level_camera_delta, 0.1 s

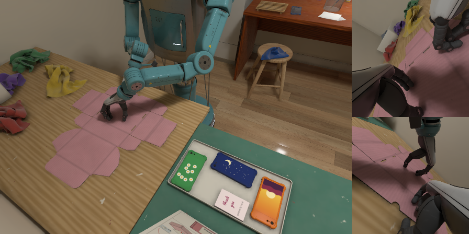R -256 666 744, -5 100 -7, -57 -9 -82, 25, tips 17 19 106, 16 74 108, 6 44 74. L -299 646 583, -8 97 -23, 98 4 -17, 49, tips 12 -15 124, 21 -78 125, 4 -79 125. Base. Camera 664, -5 75 66, 100 6 0

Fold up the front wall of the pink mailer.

R499501499500500500501t500500500i499500500m500500500 L503515499501500499499t502500500i501499500m500500500 B500500500
